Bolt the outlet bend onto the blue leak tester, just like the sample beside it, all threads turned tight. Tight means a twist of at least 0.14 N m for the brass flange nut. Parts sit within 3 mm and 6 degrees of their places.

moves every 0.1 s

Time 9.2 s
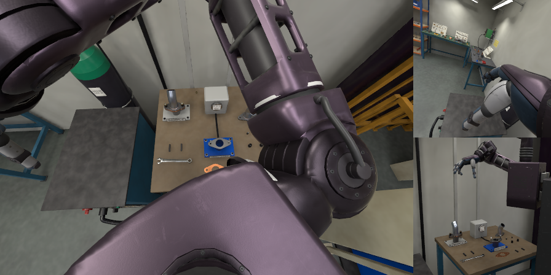C566 R433546271465589472410476535080t513490603i519589604m505590605r491544589l480555590e504523333 E468566

Rr501478462l504466460
Rl501489469
Rl500501486
Rr501500498l500500496
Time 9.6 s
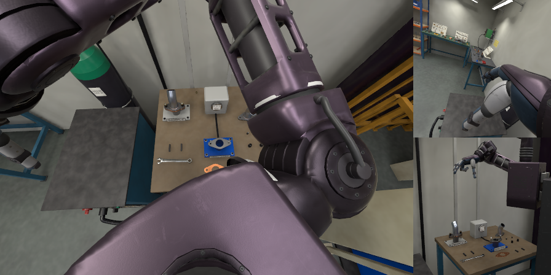C566 R433546271465589472410476535080t513489603i520589604m505590605r491533559l482533553e504523333 E468566

R501503499500499500500t500511501i500487501m500488500r500500496l500500497e503499501
R504509500501496499500t500512501e508501504
R509517502501492499500t500507501i500494500m500489500e513510508
R514525504502488498500t500504500i500498500r500500499
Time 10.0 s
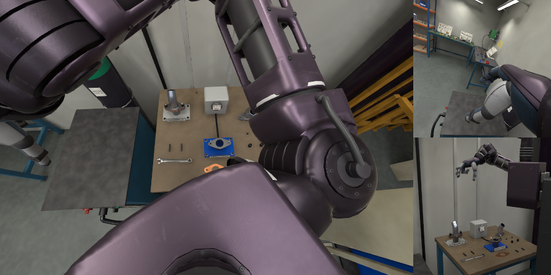C566 R435550271468590471408477530065t513500605i520577605m505578605r491533556l482533550e507524335 E468566

R518532505503485498500t500510501i500495501m500495500r500500499l501500499
R522538506503482497500t500503500i500498500m500499500l501500500
R524542506504480497500t500510500i500494500m500494499l500500499
R524544506504480497500t500497499i500502499m500502500l500500501
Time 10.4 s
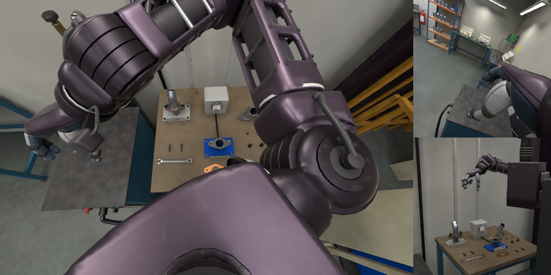C566 R444567274479593468402479503052t513508605i520573606m505572605r491533555l482533550e517537340 E468566

R524544506504480497500
R524544506504480497500
R524544506505480498500
R524544506505480499500
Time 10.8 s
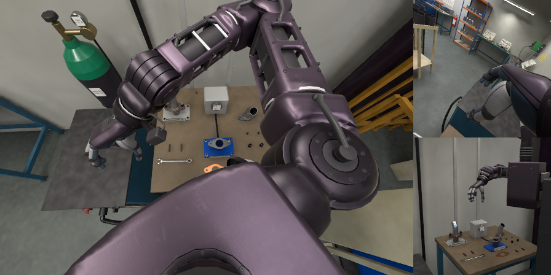C566 R455585277491595470405482475060t513503604i520576605m505576605r491533555l482533551e528548342 E468566

R525544506505480499500e525514499
R525544506505480499500e521512498
R525544506505480499500e520514498
R524544506506480499500
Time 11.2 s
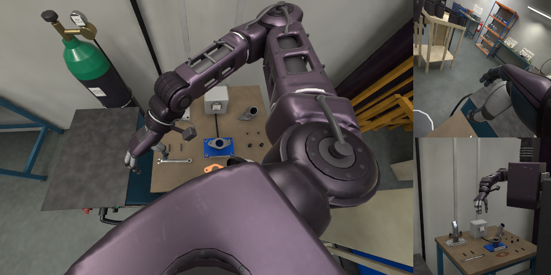C566 R465602280499597474415485449060t513503604i520576605m505576605r491533555l482533551e538555342 E468566

R524544506506479500500
R525544506506479500500
R526545506505479501500
R526545506505480501500
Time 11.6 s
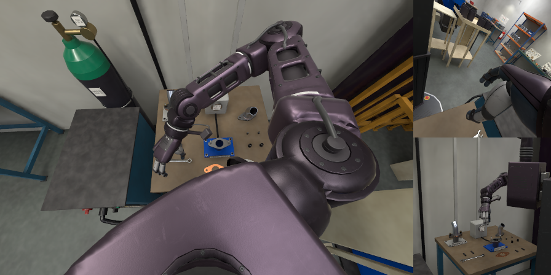C566 R476620283504598481433489426060t513503604i520576605m505576605r491533555l482533551e543562340 E468566

R526545506505480501500
R525544506506480502500
R525544506505479502500
R526544506505479502500e503515495
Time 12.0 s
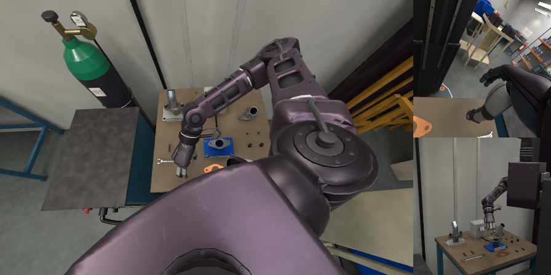C566 R486638287506599489456493410060t513503604i520576605m505576605r491533555l482533551e546570338 E468566

R526545506505480503500e502514495
R526545506505480503500e501514495
R525543506504481503500
R523539505504482503500
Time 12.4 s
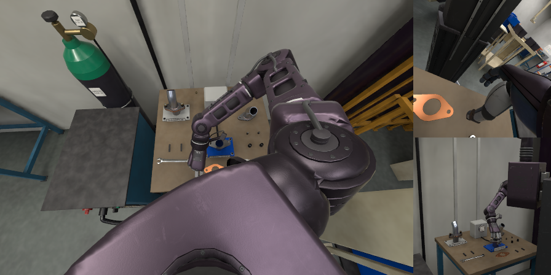C566 R497656290504600496482497402060t513503604i520576605m505576605r491533555l482533551e547576336 E468566

R520534505503484503500
R517528504503487502500
R513521503502490502500
R509515501501493501500
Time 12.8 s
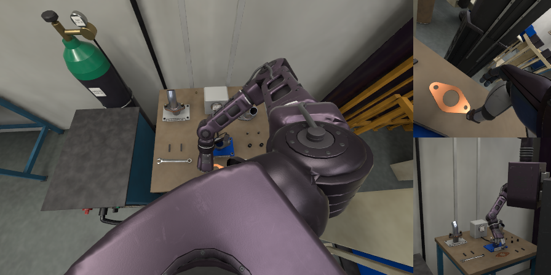C566 R503667291500600499499499400060t513503604i520576605m505576605r491533555l482533551e547581334 E468566

R505509500501496501500
R502504500
hold
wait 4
R498500498
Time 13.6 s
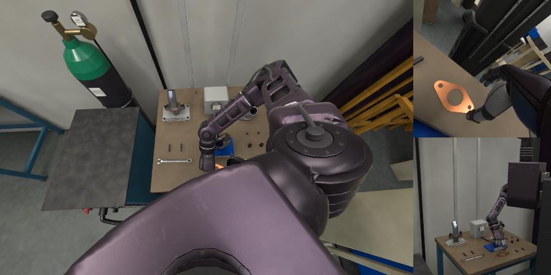C566 R504669292500600500502500400060t513503604i520576605m505576605r491533555l482533551e547582333 E468566

hold
hold
hold
R505505500t500499500
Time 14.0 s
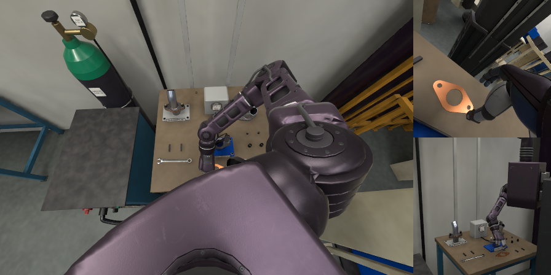C566 R504669291500600500502500400061t513503604i520576605m505576605r491533555l482533551e547582333 E468566

R510512501
R515518502
R516522501
R512522501e500509495
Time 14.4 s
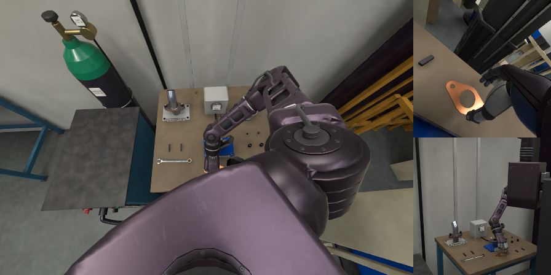C566 R510677292500600500502500400061t512502604i520576605m505576605r491533555l482533551e549585331 E468566

R506520500
R502515500
R500511499
hold
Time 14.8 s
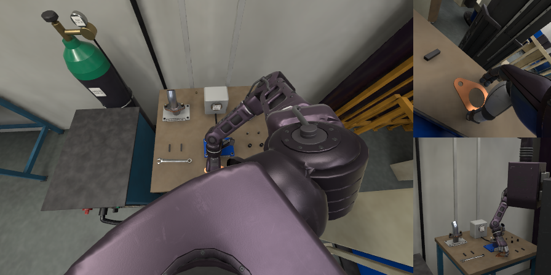C566 R511682292500600500502500400061t512502604i520576605m505576605r491533555l482533551e548588330 E468566

hold
R500502500
hold
Rm500501501
R500502500501500499500t500506500i500494500m500495500
hold
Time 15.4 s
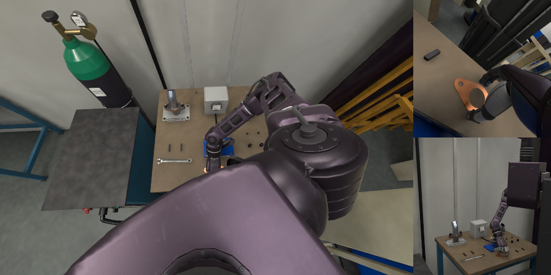C566 R511682293500600499502499400058t512503604i520573605m505576605r491533555l482533551e548588330 E468566

Rt500506500i500494500
Rt500506501i500494501m500495501
Rt500501500i500499500m500495501
R499502500
Rm500495500
